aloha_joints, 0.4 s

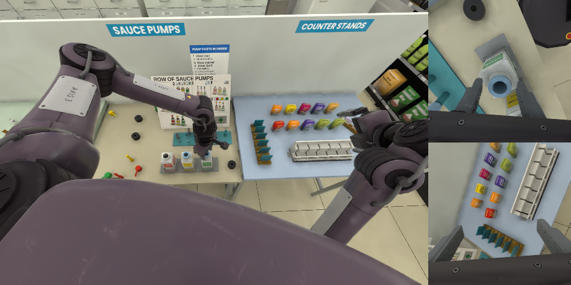R joints 6 -2 9 135 18 -102 23, 494 -290 1191, 64 0 -77, -58 -65 -49, 110. L joints 86 35 -121 103 -58 -10 52, 412 155 925, 0 0 -100, -97 24 0, 50. Torso joints 886. Base. Camera 119 21 1580, 47 16 -87, 31 -95 0
[1.507, 0.610, -2.108, 1.791, -1.018, -0.176, 0.906, 0.46, 0.111, -0.032, 0.156, 2.353, 0.308, -1.773, 0.409, 1.00, 0.886, 0.000, 0.000, 0.000]

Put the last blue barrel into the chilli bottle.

[1.543, 0.632, -2.083, 1.812, -1.060, -0.147, 0.926, 0.46, 0.110, -0.032, 0.156, 2.354, 0.308, -1.773, 0.410, 1.00, 0.886, 0.000, 0.000, 0.000]
